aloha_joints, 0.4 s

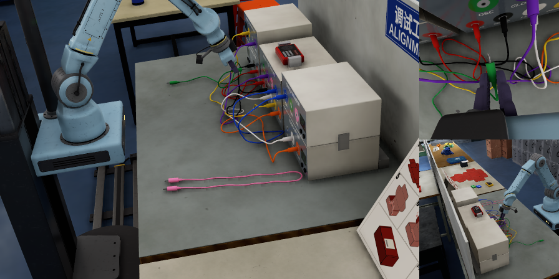R joints -18 30 -9 110 0 20 1, 598 92 133, 39 2 -92, 1 -100 -1, 11. Torso joints 486. Base. Camera 380 -1637 889, 5 86 -51, 99 -13 -11
[-0.312, 0.517, -0.164, 1.927, -0.005, 0.352, 0.010, 0.15, 0.486, 0.000, 0.000, 0.000]

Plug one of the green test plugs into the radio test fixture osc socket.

[-0.268, 0.622, -0.148, 1.764, -0.028, 0.414, -0.007, 0.00, 0.486, 0.000, 0.000, 0.000]
